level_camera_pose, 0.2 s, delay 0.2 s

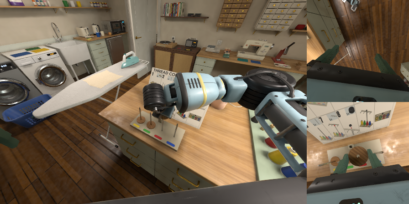R 55 392 345, 26 87 43, 86 0 -51, 56. L -415 254 93, 0 100 0, -86 0 -51, 110. Base. Camera 565, 0 67 74, 100 0 0
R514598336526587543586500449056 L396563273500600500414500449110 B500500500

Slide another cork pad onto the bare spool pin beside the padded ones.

R513601335526587543586500449046
